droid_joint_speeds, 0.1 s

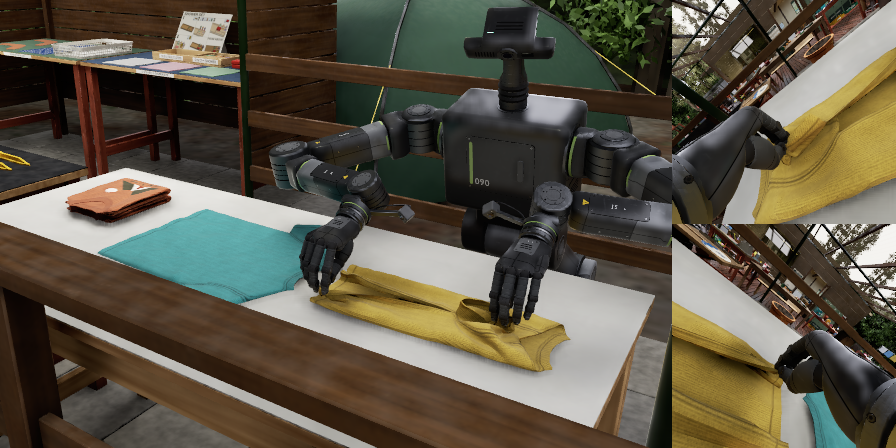R joints 87 44 -79 117 18 -75 77, 616 -144 30, 43 0 -90, 90 0 43, 0, tips 16 52 120, 23 56 126, 4 56 126, -13 49 122, -28 51 109. L joints 92 54 -82 129 28 -79 79, 551 174 40, 35 0 -94, -94 0 -35, 0, tips 11 -54 118, 23 -54 125, 3 -60 128, -13 -49 122, -28 -51 110. Torso joints 132. Base. Camera 1562 492 600, -78 -51 -36, -55 84 1

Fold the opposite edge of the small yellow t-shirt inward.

[0.03, -0.03, 0.03, -0.10, 0.14, 0.04, -0.08, 1.00, 0.000, 0.000, 0.000, 0.000, 0.000, 0.000, 0.000, 0.000, 0.000, 0.000, 0.000, 0.000, 0.000, 0.000, 0.000, -0.05, -0.02, -0.02, -0.04, -0.06, 0.04, 0.01, 1.00, 0.000, 0.000, 0.000, 0.000, 0.000, 0.000, 0.000, 0.000, 0.000, 0.000, 0.000, 0.000, 0.000, 0.000, 0.000, 0.000, 0.000, 0.000, 0.00]
